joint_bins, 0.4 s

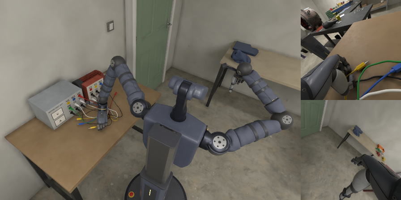R joints 118 47 -78 106 -94 97 -122, 506 -186 397, 0 0 -100, 100 0 0, 96, tips 15 -12 123, 21 106 124, 4 106 125, -13 107 122, -28 104 102. L joints 134 50 119 111 -11 35 -18, 21 550 -5, -14 15 -98, 73 68 0, 4, tips 18 -34 106, 18 -61 108, 6 -43 74, -10 -40 66, -22 -39 59. Torso joints 657. Base. Camera -583 -149 1107, 66 32 -68, 49 -87 7

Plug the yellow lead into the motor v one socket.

128 128 128 128 128 128 128 255 128 128 128 128 128 128 128 128 128 128 128 128 128 128 128 136 136 117 117 136 139 125 15 128 129 128 128 128 128 128 128 128 128 128 128 128 128 128 128 128 128 128
